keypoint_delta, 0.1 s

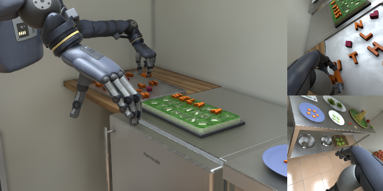R -76 259 714, 0 100 0, 98 0 -21, 96, tips 15 -12 123, 21 106 124, 4 106 125, -13 107 122, -28 104 102. L -3 457 1801, 0 100 0, -71 0 71, 18, tips 15 -24 124, 16 -70 125, 7 -44 70, -9 -40 61, -21 -40 55. Base. Camera 510, 0 30 95, 100 2 0

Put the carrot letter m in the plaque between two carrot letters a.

R500500500 L521482458508500486492500512t501489497i501511497m500500497r499500497l500500499 B500500500
